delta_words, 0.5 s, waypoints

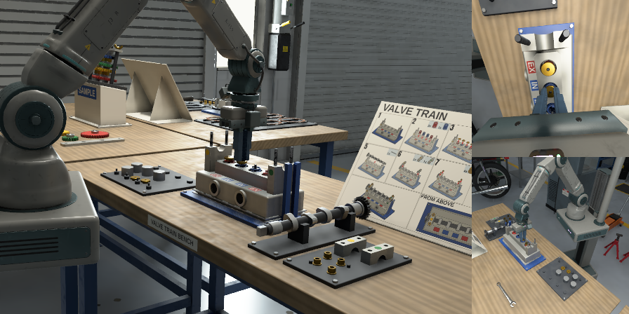R 27 297 1395, 0 100 0, 78 0 62, 13. Base. Camera 1244, 1 21 98, 100 -4 0

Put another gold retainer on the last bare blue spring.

R left 27 up 51 away 15 ccw 6 open 1 B500500500
